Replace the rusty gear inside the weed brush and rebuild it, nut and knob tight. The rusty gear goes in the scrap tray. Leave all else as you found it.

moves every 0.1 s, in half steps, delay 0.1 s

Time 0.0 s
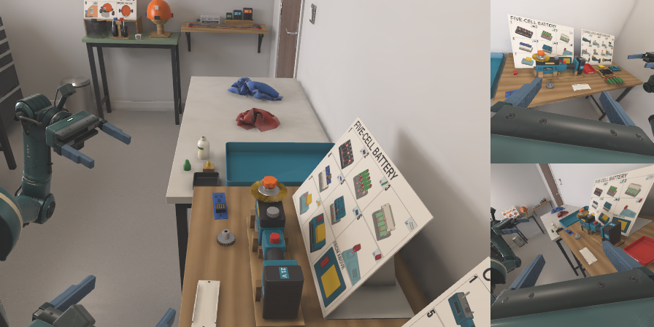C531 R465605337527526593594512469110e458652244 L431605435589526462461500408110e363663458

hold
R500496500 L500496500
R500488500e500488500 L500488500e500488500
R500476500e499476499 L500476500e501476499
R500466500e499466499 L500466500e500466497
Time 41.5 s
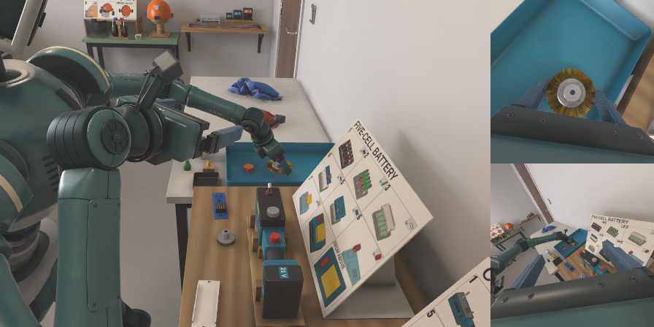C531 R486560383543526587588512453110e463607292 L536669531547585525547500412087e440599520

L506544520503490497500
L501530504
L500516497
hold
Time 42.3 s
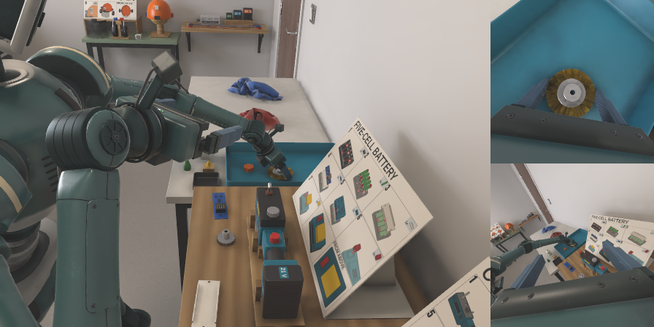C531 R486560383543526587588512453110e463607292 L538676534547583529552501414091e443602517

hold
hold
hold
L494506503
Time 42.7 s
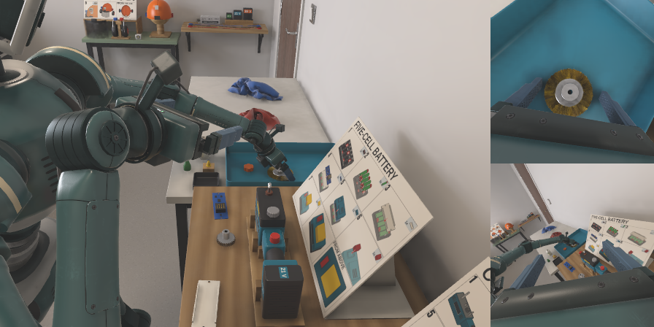C531 R486560383543526587588512453110e463607292 L538676534547583529552501414109e443602517

L494486503500506503500
L496460496504516507460
L497440472516538515460
L492438448527562526460
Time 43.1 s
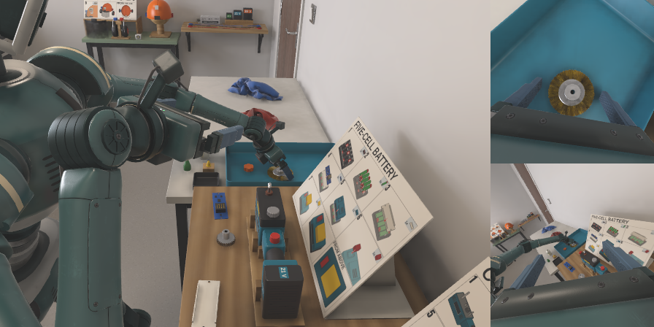C531 R486560383542526587588512453110e463607292 L537671534546584528544505410105e441598520

L489442437533574532460
L489446431532578533460
L488450427530580532465
L488450424529580531500e516468498
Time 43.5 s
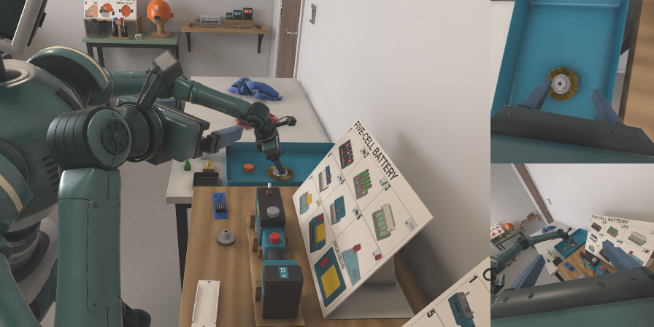C531 R486560383543526587588512453110e463607292 L535658520540589524487531406069e442592521

L488454424527580529500
L487458421524582529500
L486466420523582528500
L486468417522582527500
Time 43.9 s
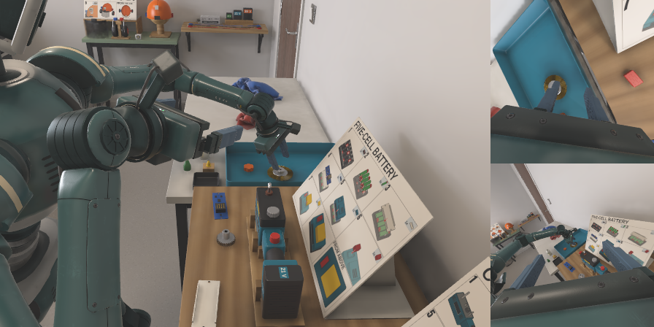C531 R486560383543526587588512453110e463607292 L533649503533592519431537439047e446587519

L487472415520584525500
L487472415520584525500
L487472415519584524500
L486472414516586524500
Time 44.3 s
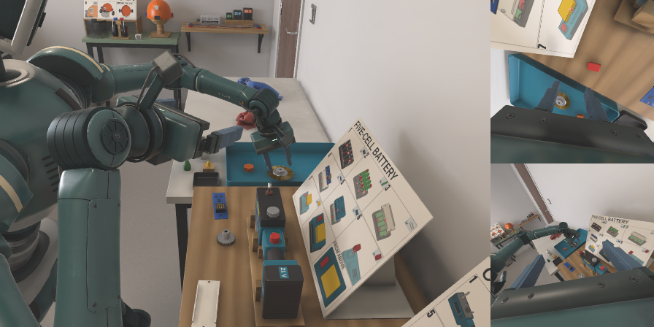C531 R486560383543526587588512453110e463607292 L530643484526595515404526497047e454584515

L485472415514586522500
L487472415510586521500
L487472415509586520500
L487472415509586520500e539476460
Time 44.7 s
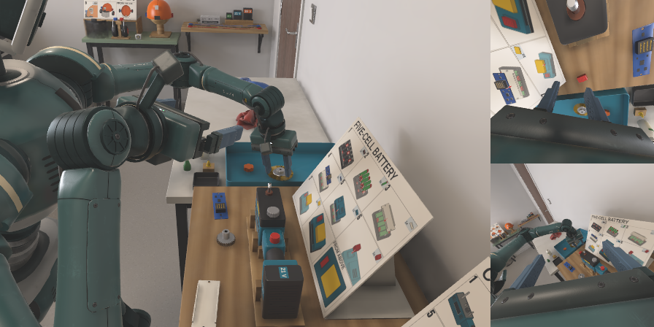C531 R486560383543526587588512453110e463607292 L527636466518598510419509558047e461580507

L486474414507586518500
L487474415506588517500
L486474414504588515500
L486476414503588514500
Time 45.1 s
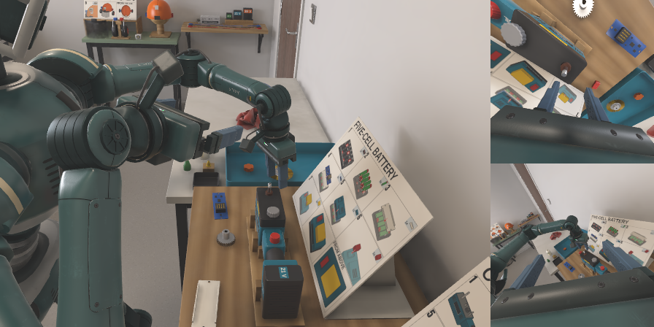C531 R486560383543526587588512453110e464607293 L525631447510599506471497596047e470576497

L487478413500588514500
L487480415499586513500
L489482425496578510500
L489486439496562507500
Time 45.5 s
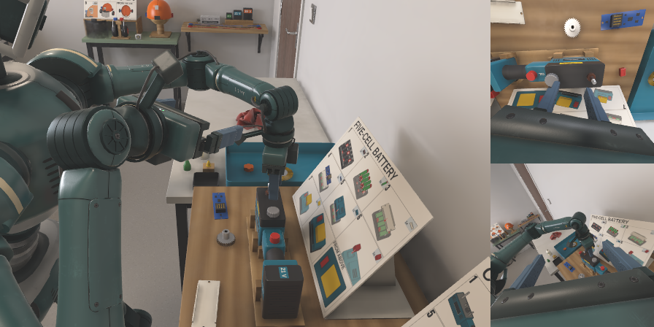C531 R486560383543526587588512453110e464607293 L522626428503600502535497594047e476575486

L494492466499536504500
L498498487
hold
hold
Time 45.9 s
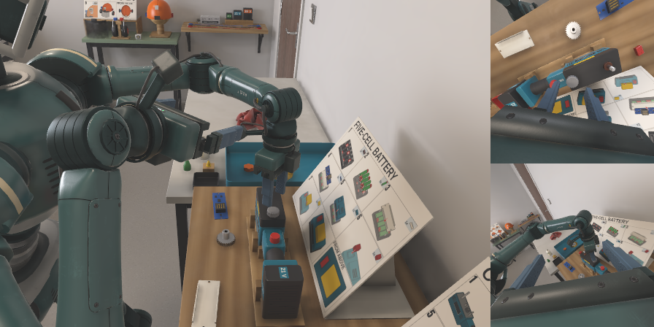C531 R486560383543526587588512453110e464607293 L521624422500600500555500583047e477574482

hold
L503520500499512501500
L503538500499526501500
L503544500500526500500
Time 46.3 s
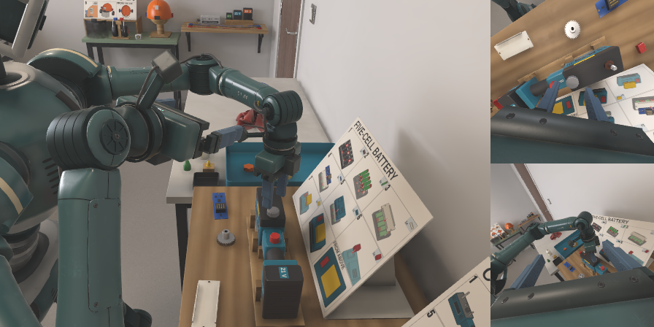C531 R486560383543526587588512453110e464607293 L522629422500600500562501578047e477577482

L503536500500520500500
L503528500500512500500
L500524500
L500514500
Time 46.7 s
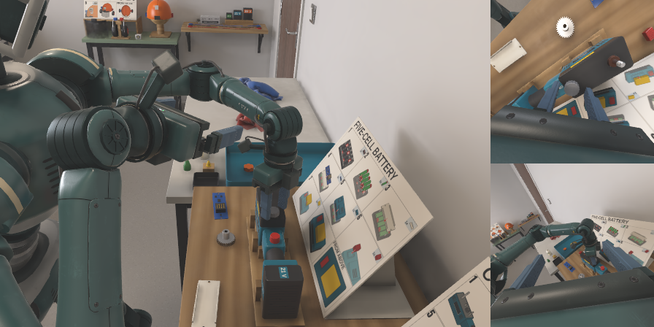C531 R486560383543526587588512453110e464607293 L522635422500600500570500572047e477580482

hold
hold
L500500500500500500460
L500500500500500500460
L500500500500500500460
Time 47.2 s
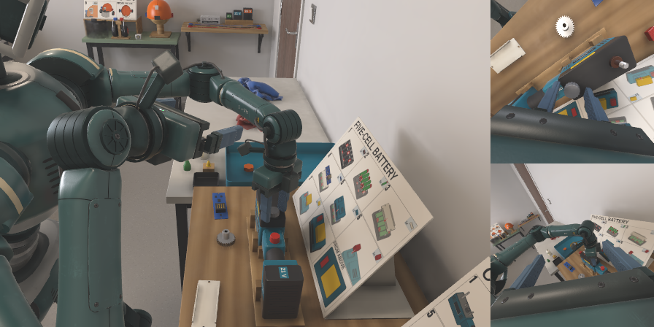C531 R486560383543526587588512453110e464607293 L522636422500600500570500572037e477580482

L500500500500500500463
hold
hold
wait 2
L501500501500450500500
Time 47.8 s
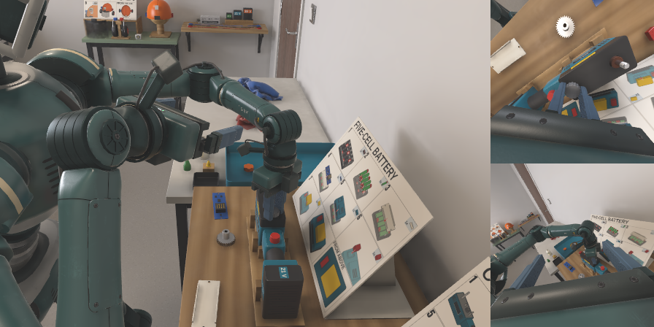C531 R486560383543526587588512453110e464607293 L522636422500600500570501572026e477580482

L501500501500400500500
L500498500500380500500
L500498500500380500500
L500498500500380500500
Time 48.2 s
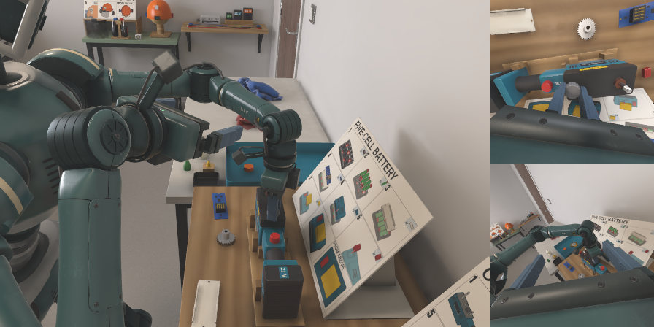C531 R486560383543526587588512453110e464607293 L522636422500600499508501600026e477581482

L500498500500380500500
L500498497500380500500
L500498497500380500500
L500498497500380500500
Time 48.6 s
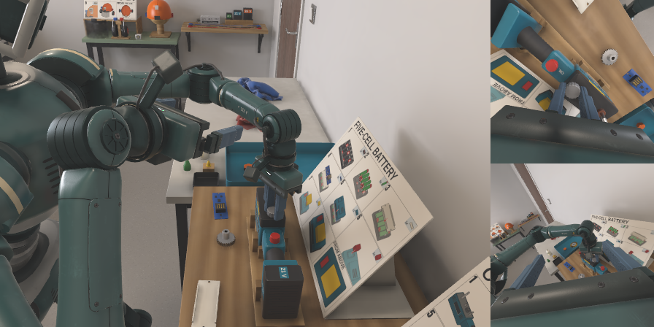C531 R486560383543526587588512453110e464607293 L522636422500600499427500569026e477581483

L500498497500380500500
L501498496500380500500
L503498497500380500500
L503498497500382500500
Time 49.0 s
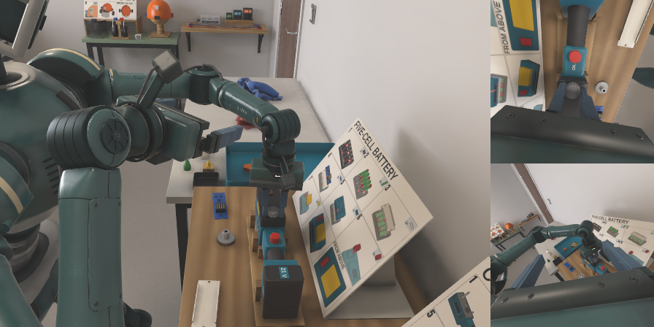C531 R486560383543526587588512453110e464607293 L522636423500600500401500486026e477582483

L503498497500380500500
L503498497500380500500
L503498497500380500500
L504498499500380497500
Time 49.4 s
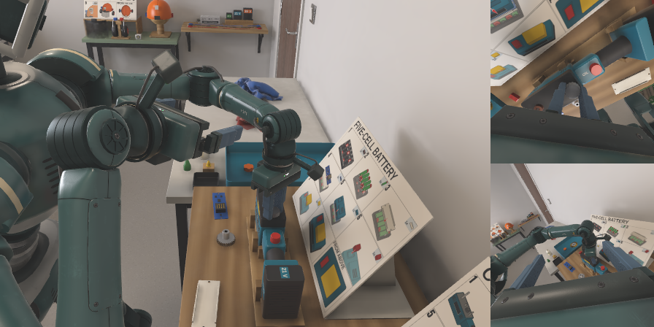C531 R486560383543526587588512453110e464607293 L521636422499600500448500415026e477583482

L504498499500380497500
L504498499499380499500
L504498499499380499500
L506498500499380499500
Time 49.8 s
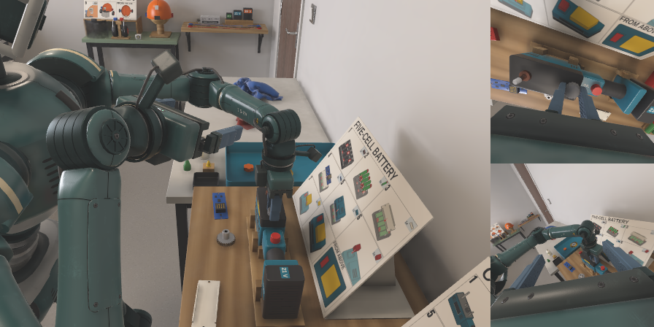C531 R486560383543526587588512453110e464607293 L521636422499600500534500406026e477584482

L504498501499378499500
L504498501499378499500e499498504
L504498501499380499500
L504498501500380500500
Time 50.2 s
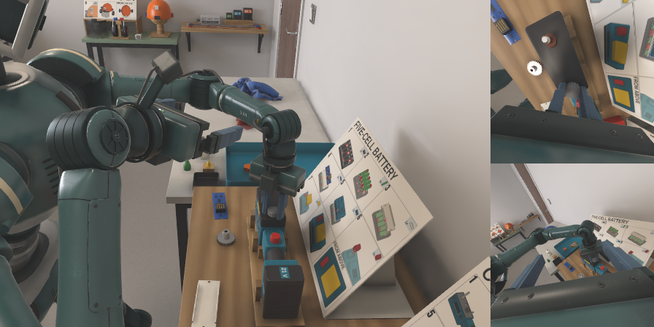C531 R486560383543526587588512453110e464607293 L521636422500600500594500467026e477585482

L503498503500388500500
L503498503500428500500
hold
L501498501500496500500
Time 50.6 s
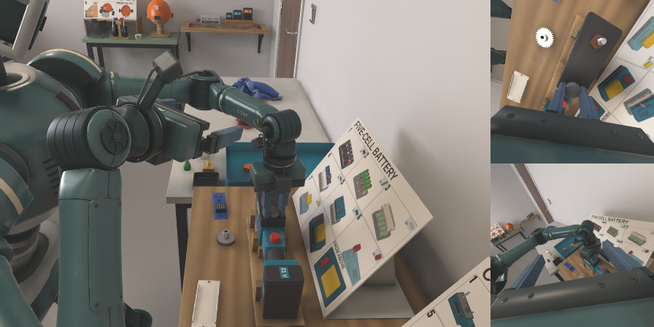C531 R486560383543526587588512453110e464607293 L522636422500600500595500531026e477585482

hold
L501498501500500500510
hold
hold
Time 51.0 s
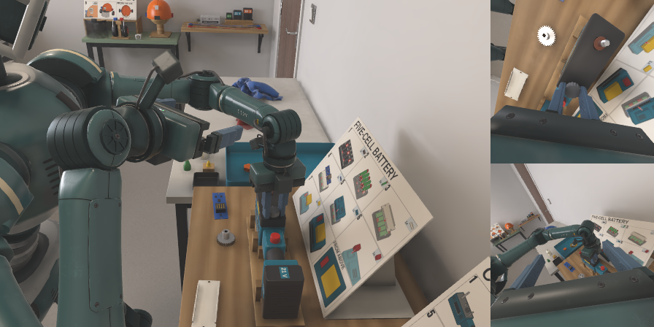C531 R486560383543526587588512453110e464607293 L522635422500600500595500532035e477585482

hold
L500500500500508500500
L500500500500550500500
L500502500500594500500
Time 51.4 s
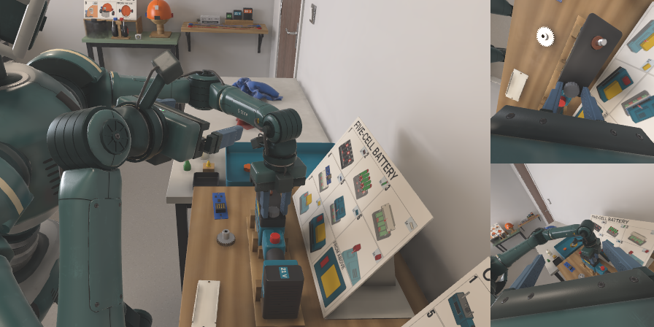C531 R486560383543526587588512453110e464607293 L522635422500600500599500517036e477585482

L500502500500616500500
L500500500500620500500
L500500500500620500500
L500500500499620499500
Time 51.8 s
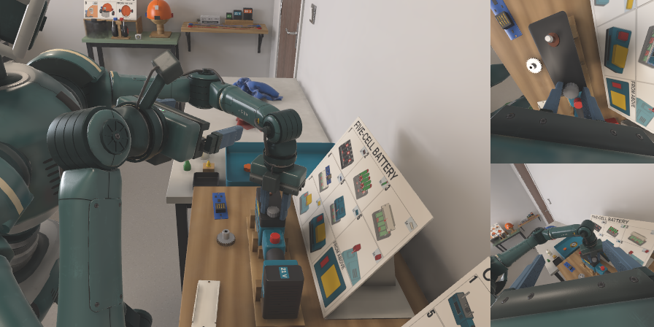C531 R486560383543526587588512453110e464607293 L522636422499600500576500435036e477584482

L500500500499620499500
L499498501500620500500
L499500499500620500500
L499500499500620500500
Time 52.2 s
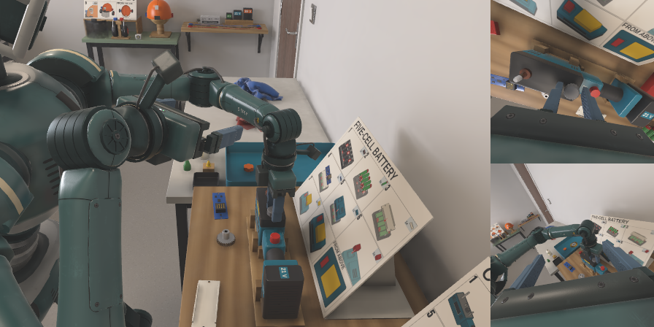C531 R486560383543526587588512453110e464607293 L522635422500600500497500400036e477583482

L500500500500620500500
L500500500500618500500
L500500500499618499500
L500500500499620499500
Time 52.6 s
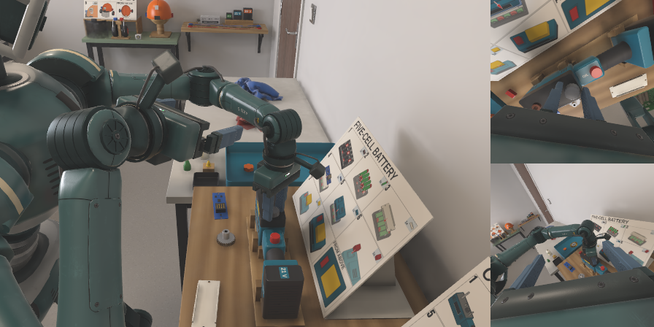C531 R486560383543526587588512453110e464607293 L522635422500600500421500439036e477582482

L501500501500620500500
L500500500500620500500
L500500500500620500500
L500500500500620500500
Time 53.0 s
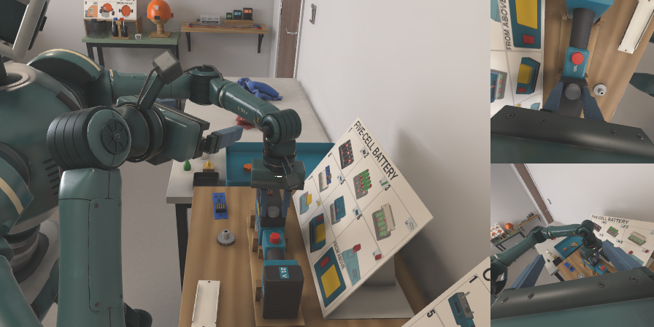C531 R486560383543526587588512453110e464607293 L522635422500600500403500523036e477582482

L500500500500620500500
L500500500500620500500
L500500500500620500500
L500500500500612500464
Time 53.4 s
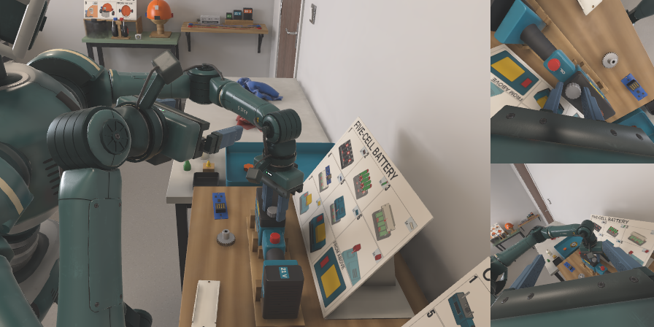C531 R486560383543526587588512453110e464607293 L522635422500600500457500590036e477581482

L500500500500570500500
hold
L501500499500504500500
L501500499500492500500
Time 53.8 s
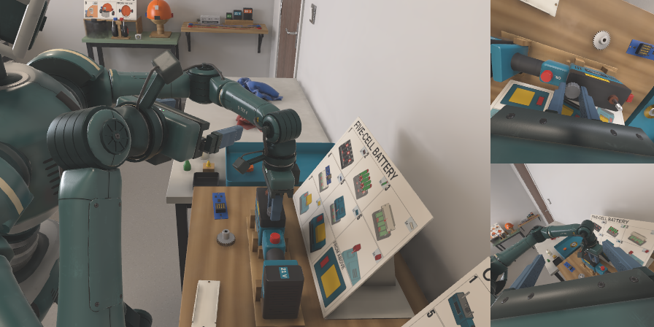C531 R486560383543526587588512453110e464607293 L522635422500600500487500599026e477581482

L500500500500450500500
L500500500500406500500
L500500497500384500500
L500500497500380500500
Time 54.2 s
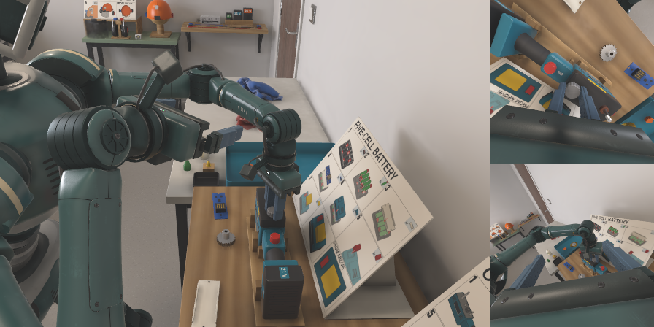C531 R486560383543526587588512453110e464607293 L522635422500600500435500576026e477581482

L500500497500380500500
L501500499500380500500e500498500
L501500499500380500500
L501500499500380500500
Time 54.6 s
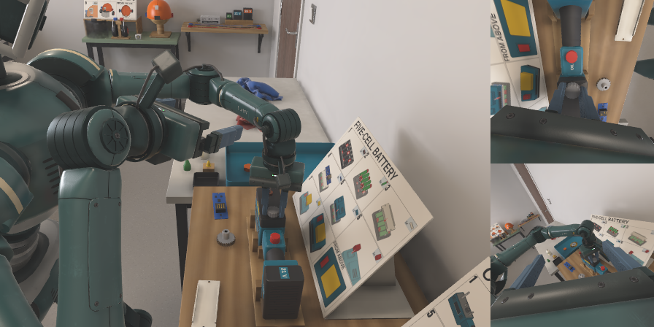C531 R486559383543526587588512453110e464607293 L522635422500600500400500497026e477582482

L503500497500380500500
L503500497500380500500
L503500497500380500500
L503500497500380500500
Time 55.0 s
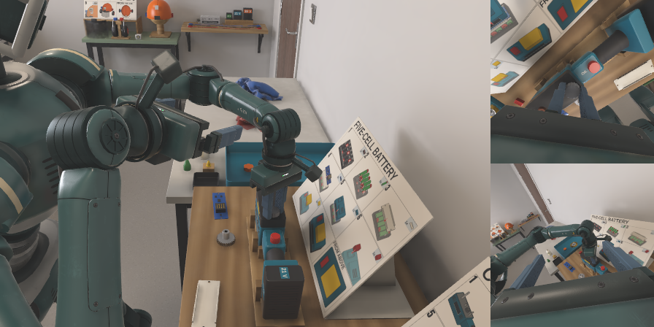C531 R486560383543526587588512453110e464607293 L521635422500600500439500420026e477582482

L503500497500380500500
L504500499500380500500
L504500499500380500500
L504500499500380500500
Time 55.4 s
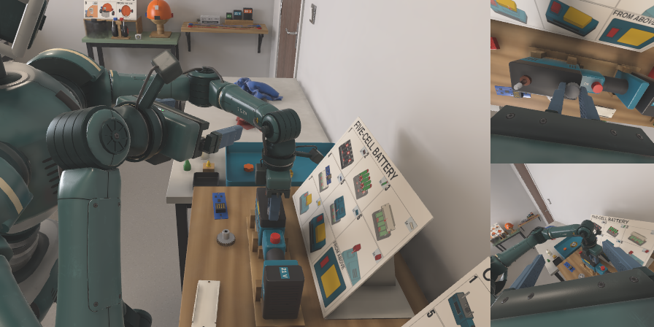C531 R486560383543526587588512453110e464607293 L521635422499600500524500403026e477583482

L503500500499380499500
L503498500499380499500
L504498501500380500500
L504498501500380500500
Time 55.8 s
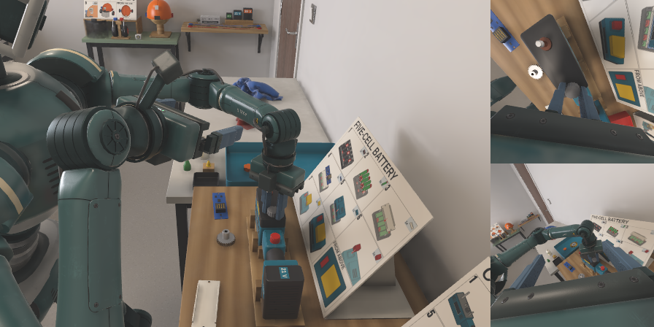C531 R486560383543526587588512453110e464607293 L521635422499600500590500457026e477585482

L503498500500380500500
L503498500500388500500
L501498501500430500500
L501498501500474500500
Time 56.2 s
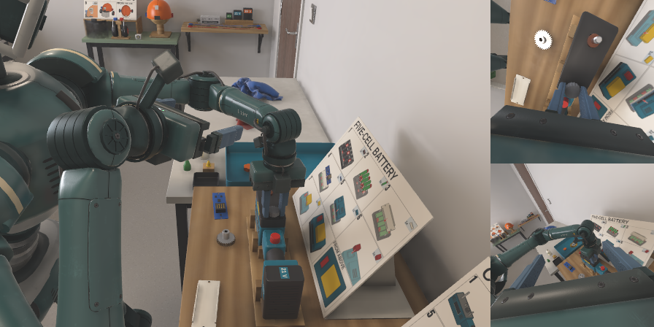C531 R486560383543526587588512453110e464607293 L522635422500600500596500529026e477586482

hold
hold
L501498501500500500510
L501498501500500500509
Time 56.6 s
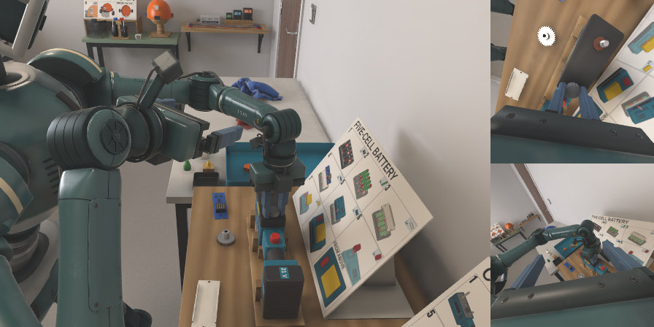C531 R486560383543526587588512453110e464607293 L522635422500600500595500531031e477586482

hold
hold
L500502500500508500500
L500502500500550500500
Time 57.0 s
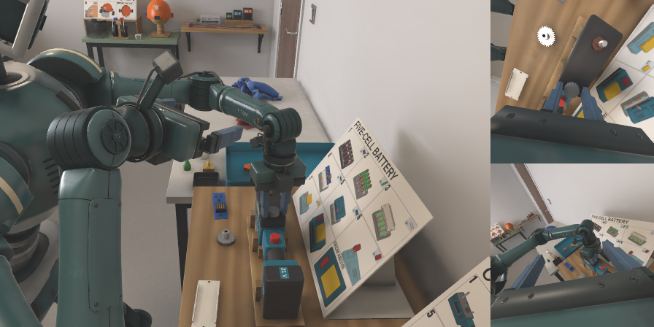C531 R486560383543526587588512453110e464607293 L522635422500600500596500529035e477586482

L499500499500594500500
L499500499500614500500
L500500500500620500500
L500500500500620500500
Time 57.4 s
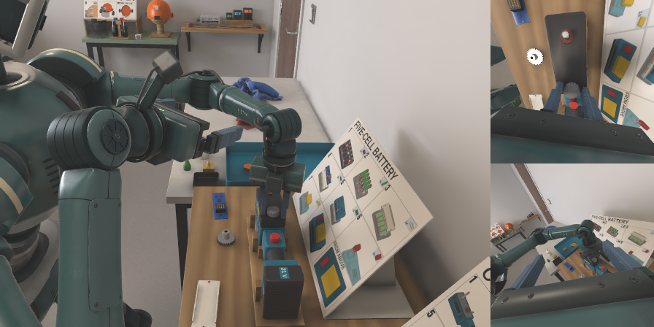C531 R486560383543526587588512453110e464607293 L522635422500600500589500454035e477585482

L500500500499620499500
L500500500499620499500
L500500500500620500500
L500500500500620500500
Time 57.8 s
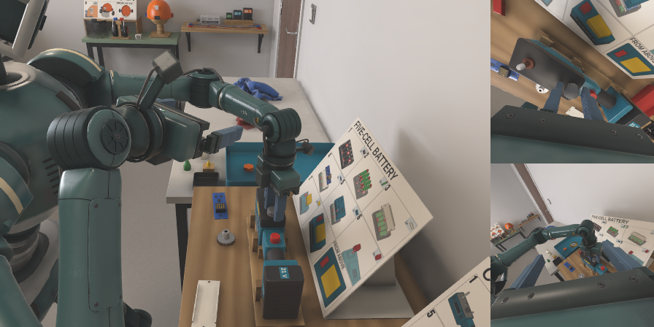C531 R486560383543526587588512453110e464607293 L522635422500600500520500402035e477584482

L500500500500620500500
L500500500500620500500
L500500500500620500500
L500500500500620500500
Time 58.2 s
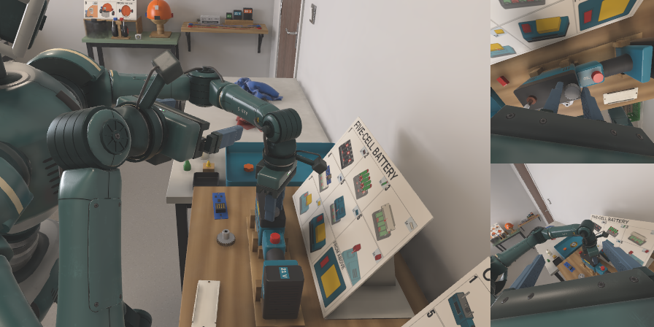C531 R486560383543526587588512453110e464607293 L522635422500600500436500423035e477583482

L500500500499620499500
L500500500499620499500
L500500500500618500500
L500500500500620500500
